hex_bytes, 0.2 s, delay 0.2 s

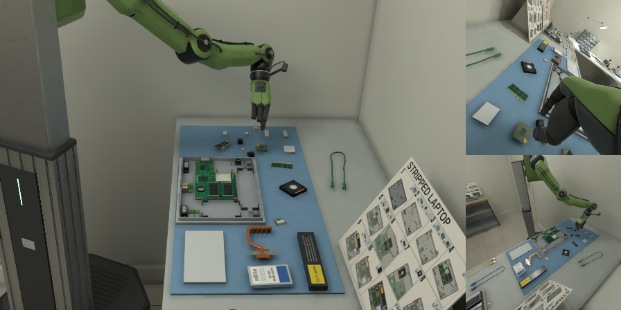R 128 875 1749, 0 100 -4, -3 -4 -100, 14, tips 15 26 124, 15 67 126, 6 43 74, -10 40 66. Base. Camera 978, 2 49 87, 100 -4 0

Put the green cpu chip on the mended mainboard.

8047EF8FE800800800DA7800800800800800800800800800800800800800800800
